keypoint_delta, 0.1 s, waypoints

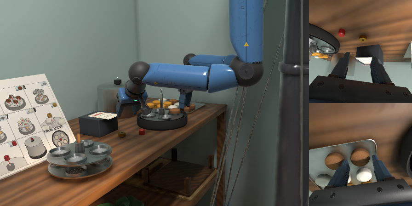R 140 359 1533, -15 99 9, -51 0 -86, 57. L -113 280 1117, -29 71 64, -91 0 -41, 52. Base. Camera 398, -1 22 98, 100 4 0

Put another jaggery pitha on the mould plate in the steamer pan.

R500514500502501504499501495 L500500501 B500500500
